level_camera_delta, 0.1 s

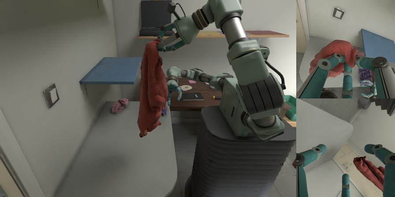R 139 553 989, -15 50 -85, 8 -85 -52, 89, tips 0 -53 147, 45 26 147, -45 26 147. L 38 136 639, -77 57 28, -30 -71 64, 6, tips 0 17 143, 8 2 147, -7 3 147. Base. Camera 1543, -1 48 88, 100 2 0

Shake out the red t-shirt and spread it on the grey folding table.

R500500500500500500501t500500500i500500500m499500500 L500500500500500500520t500485492i465513472m534513472 B500500500
